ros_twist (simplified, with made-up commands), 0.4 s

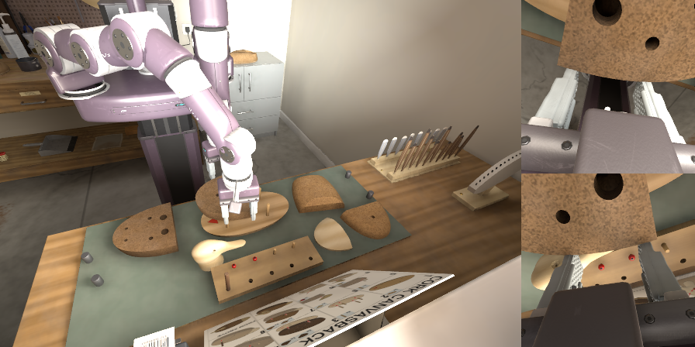R 478 145 137, 1 1 -100, 17 99 1, 61. L 292 146 138, -3 0 -100, 17 -99 -1, 61. Base. Camera 874 33 644, -70 29 -65, 36 93 4

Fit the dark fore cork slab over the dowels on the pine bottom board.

right_twist: {linear: {x: -0.002, y: -0.001, z: -0.010}, angular: {x: -0.01, y: -0.02, z: 0.02}}
right_gripper: {position: 0.060}
left_twist: {linear: {x: -0.003, y: -0.003, z: -0.012}, angular: {x: -0.02, y: -0.01, z: 0.01}}
left_gripper: {position: 0.060}
cmd_vel: {linear: {x: 0.000, y: 0.000}, angular: {z: 0.000}}
